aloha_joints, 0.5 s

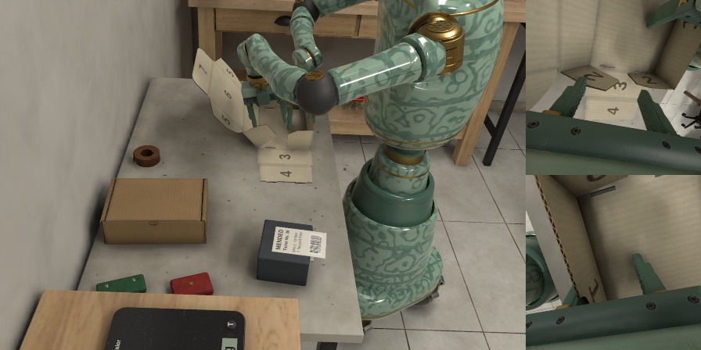R joints 68 22 -94 113 80 -85 29, 340 12 16, 3 27 -96, 100 -1 2, 55. L joints 86 29 -91 96 126 -109 12, 438 114 102, -23 0 -97, -97 -2 23, 74. Torso joints 319. Base. Camera 475 1361 911, -2 -78 -63, -100 -1 5
[1.495, 0.508, -1.587, 1.668, 2.196, -1.894, 0.216, 0.68, 1.179, 0.382, -1.648, 1.977, 1.401, -1.490, 0.508, 0.50, 0.319, 0.000, 0.000, 0.000]

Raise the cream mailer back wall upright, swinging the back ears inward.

[1.431, 0.591, -1.615, 1.989, 1.900, -1.809, 0.429, 0.67, 1.167, 0.377, -1.648, 1.941, 1.417, -1.471, 0.471, 0.50, 0.319, 0.000, 0.000, 0.000]
